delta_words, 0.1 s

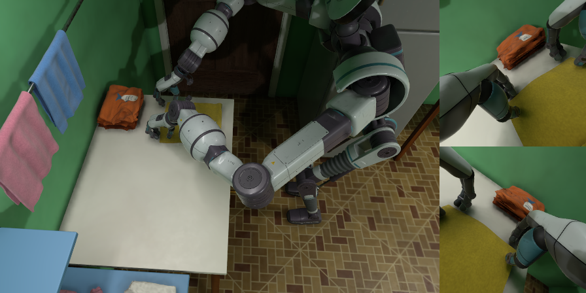R -234 1155 1103, -1 100 -6, -100 -1 -7, 31, tips 21 32 153, 30 84 155, 6 84 155. L -239 1158 906, 1 100 5, 98 0 -20, 31, tips 21 -32 153, 30 -84 155, 6 -84 154. Base. Camera 1963, 1 81 59, 100 -1 0

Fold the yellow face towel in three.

R down 2 close 1t500500500 L down 3 open 1t500501500i500499500m500501500 B500500500
